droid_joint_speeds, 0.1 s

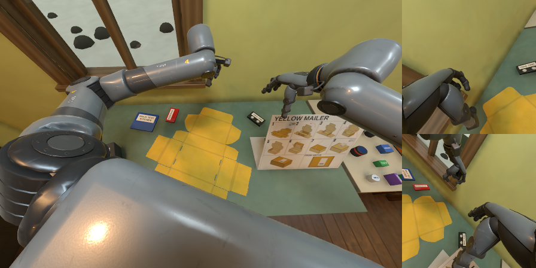R joints 55 74 -49 134 66 -64 40, 514 -99 348, 1 0 -100, 82 58 1, 96, tips 17 -13 122, 29 106 123, 6 107 125, -18 107 121. L joints 46 56 -45 115 44 -81 59, 606 162 289, -5 0 -100, -100 0 5, 22, tips 17 -18 113, 26 -70 107, 6 -44 73, -13 -40 66. Torso joints 738. Base. Head 21 60. Camera 112 24 696, 46 18 -87, 36 -93 0

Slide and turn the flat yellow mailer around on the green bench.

[-0.15, -0.51, -0.42, -0.17, -0.42, 0.31, -0.43, 0.00, 0.000, 0.000, 0.000, 0.000, 0.000, 0.000, 0.000, 0.000, 0.000, 0.000, 0.000, 0.000, -0.12, -0.14, -0.30, -0.31, -0.25, 0.36, 0.04, 0.82, 0.000, -0.006, -0.010, 0.002, 0.009, -0.007, 0.000, 0.000, 0.000, 0.000, 0.000, 0.000, -0.011, 0.000, 0.000, 0.00, 0.00, 0.00]
